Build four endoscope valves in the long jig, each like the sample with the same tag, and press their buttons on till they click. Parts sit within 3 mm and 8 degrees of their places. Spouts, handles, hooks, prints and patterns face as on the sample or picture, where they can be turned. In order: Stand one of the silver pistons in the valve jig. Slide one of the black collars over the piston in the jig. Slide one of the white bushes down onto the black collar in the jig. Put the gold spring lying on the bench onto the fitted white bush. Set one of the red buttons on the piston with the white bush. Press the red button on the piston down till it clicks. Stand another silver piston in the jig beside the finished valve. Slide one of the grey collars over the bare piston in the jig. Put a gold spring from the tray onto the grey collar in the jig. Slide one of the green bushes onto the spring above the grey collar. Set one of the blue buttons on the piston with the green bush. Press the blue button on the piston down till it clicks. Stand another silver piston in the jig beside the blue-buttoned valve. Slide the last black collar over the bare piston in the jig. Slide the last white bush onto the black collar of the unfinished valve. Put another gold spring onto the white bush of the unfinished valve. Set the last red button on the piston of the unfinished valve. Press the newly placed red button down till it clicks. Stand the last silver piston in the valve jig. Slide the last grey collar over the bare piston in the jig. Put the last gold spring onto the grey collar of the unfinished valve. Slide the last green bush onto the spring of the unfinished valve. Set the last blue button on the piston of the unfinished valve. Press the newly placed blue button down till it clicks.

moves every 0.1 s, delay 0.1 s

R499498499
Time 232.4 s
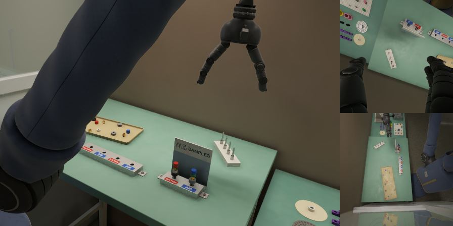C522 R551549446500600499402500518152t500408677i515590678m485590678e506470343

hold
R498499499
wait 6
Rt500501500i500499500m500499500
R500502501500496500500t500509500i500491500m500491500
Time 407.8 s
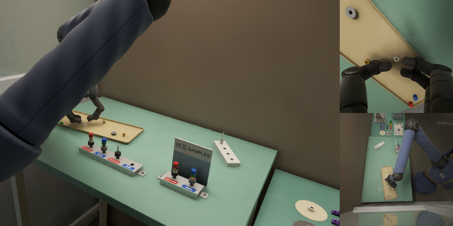C522 R422620504500600500407500462020t500478659i515521660m485521660e485496420

R499499499
R499502499
R499506499
R500506498
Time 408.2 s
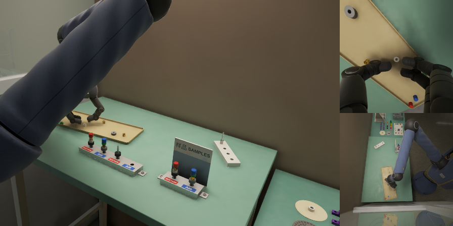C522 R422622505500600500407500462020t500478659i515521660m485521660e485496420

R500505498
R499503498
R499503499
hold
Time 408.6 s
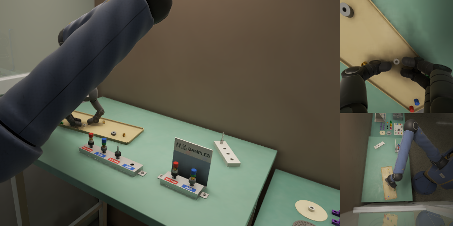C522 R422624504500600500407500462020t500478659i515521660m485521660e486497421

hold
hold
Rt500505499i500495499m500496500
Rm500495500
Rt500505500i500495500
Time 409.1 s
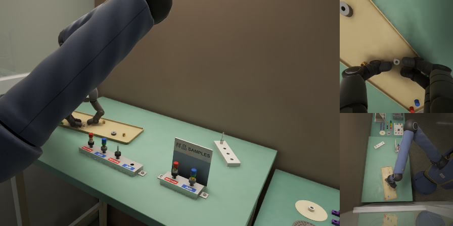C522 R423624504500600500407500462014t500481659i515518660m485518660e486497421

Rt500504500i500495500m500495500
Ri500496500m500496500
Rt500503500i500496500
Rt500500499i500499499m500499499
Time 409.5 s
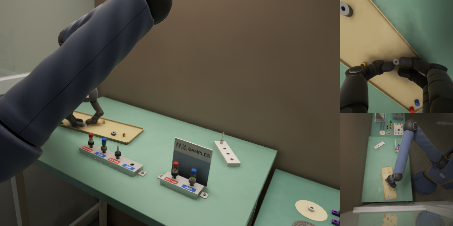C522 R423624504500600500407500462007t500484659i515514660m485513660e486497421

Rt500501498i500498499m500499499
hold
Rt500503499m500498500
Ri500497499
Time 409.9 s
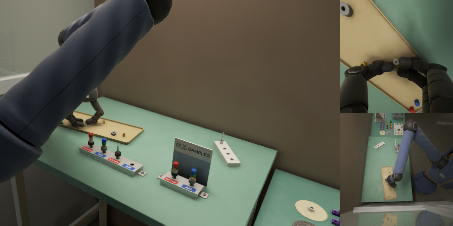C522 R423624504500600500407500462006t500484658i515514660m485512659e486497421

hold
hold
R499491498i500496499
R500483497m500499500
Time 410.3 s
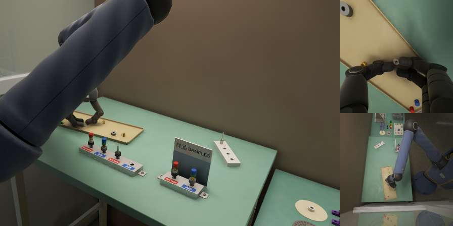C522 R423623504500600500407500462005t500485658i515514660m485511659e486497421

R506478488500497500500
R513477477500493500500
R520477468500490500500
R524479461500489500500
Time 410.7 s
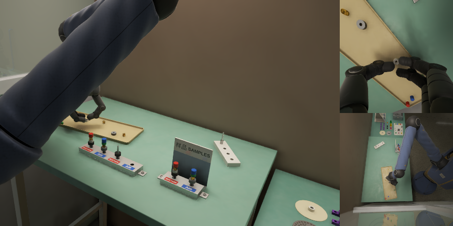C522 R428614496500600500411500454004t500485659i515514661m485510659e492494409

R525481458500488500500
R526482458499487499500
R526483458499487499500
R525485459499488499500
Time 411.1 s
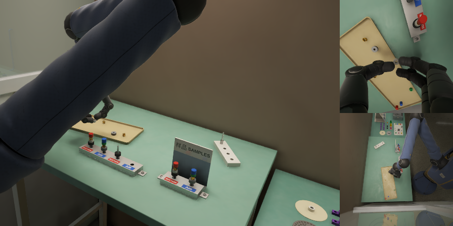C522 R440606478499600501422500438004t500485659i515514661m485510659e506495389

R525488459499488499500
R525491459499488499500
R524494460499488499500e517506459
R524496461498488499500e502490453
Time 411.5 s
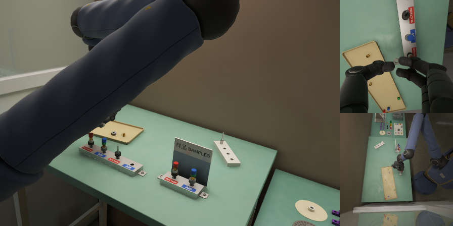C522 R452603461499600501434500424004t500485659i515514661m485510659e516499370

R523498462499489499500e493483450
R521501463499489499500t500503499i500495498e501495456
R518504469499491499500e508507468
R514508479499494499500e508509480
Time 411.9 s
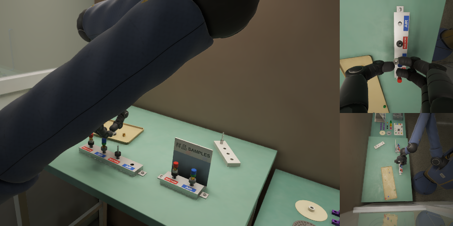C522 R462604446500600501447500415004t500485659i515514661m485510659e517496350

R507506488499496499500e506506491
R501502495e503502498
Ri500496498e501501500
Rt500502499
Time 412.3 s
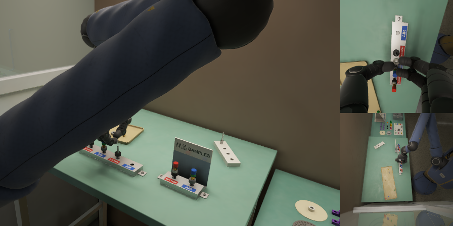C522 R464606443500600500451500413004t500485659i515513661m485510659e518497348

hold
R501499498m500501500
R504501496
R505503496
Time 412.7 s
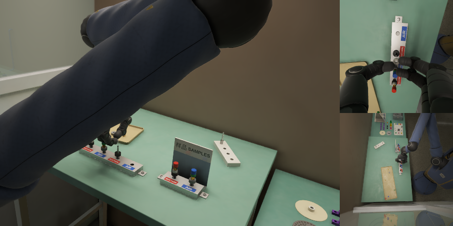C522 R465606442500600500450500413005t500484659i515513661m485511659e518497347

R504503497
R502503498m500499500
R500502498
R499501499t500503499
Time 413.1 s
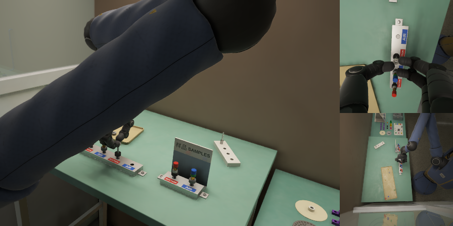C522 R467608442500600500450500413005t500484659i515513661m485510659e519499347

R498501499
R498501499
R499501499t500502499
R499501499i500497498m500501500
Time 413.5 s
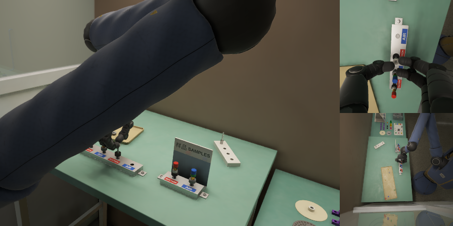C522 R466609442500600500450500413004t500485660i515513661m485510659e519499347

R499501499t500501499
R499501499m500501501
hold
Rt500503498
